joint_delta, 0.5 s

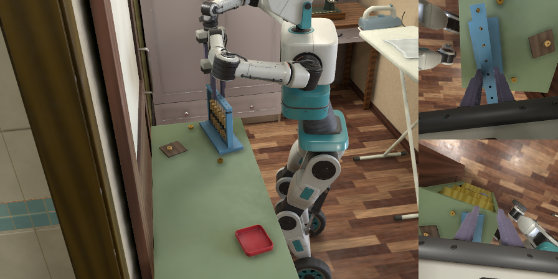R joints 117 40 -104 98 -69 91 -61, 460 -187 248, 0 0 -100, -89 -45 0, 41. L joints 106 24 -93 104 -75 90 17, 402 57 208, 0 0 -100, 89 46 0, 25. Torso joints 362. Base. Camera 141 1799 1081, 15 -84 -53, -99 -14 -5

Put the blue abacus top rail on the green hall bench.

R500499500499500500501500 L526522525485530539462475 B500500500
